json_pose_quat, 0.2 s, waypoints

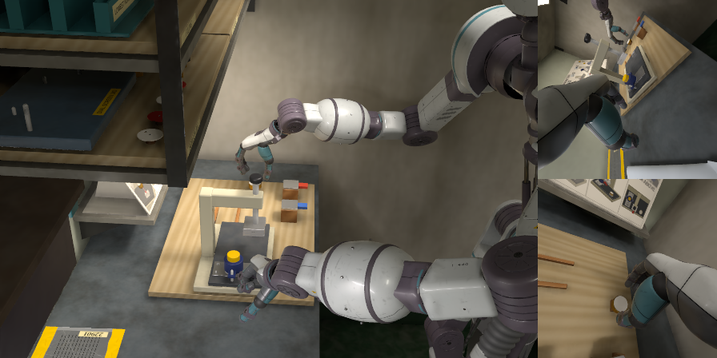R 589 -542 94, 0 0 -100, 79 -61 0, 62, tips 21 17 153, 30 99 154, 6 99 155. L 717 135 151, 49 -12 -86, 6 99 -10, 43, tips 21 -15 153, 21 -102 155, 8 -55 93. Base. Camera 864 1218 1137, -15 -84 -52, -99 17 2
{"right": {"position": [0.589, -0.542, 0.094], "rotation": [0.000, -0.898, -0.440, 0.002], "gripper": 0.062, "thumb": [0.021, 0.017, 0.153], "index": [0.030, 0.099, 0.154], "middle": [0.006, 0.099, 0.155]}, "left": {"position": [0.717, 0.135, 0.151], "rotation": [0.256, 0.016, 0.965, -0.058], "gripper": 0.043, "thumb": [0.021, -0.015, 0.153], "index": [0.021, -0.102, 0.155], "middle": [0.008, -0.055, 0.093]}, "base": [0.000, 0.000, 0.000]}

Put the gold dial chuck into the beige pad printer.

{"right": {"position": [0.589, -0.541, 0.091], "rotation": [-0.003, -0.900, -0.437, 0.001], "thumb": [0.021, 0.016, 0.153]}, "left": {"rotation": [0.260, 0.017, 0.964, -0.057], "thumb": [0.022, -0.014, 0.153]}}
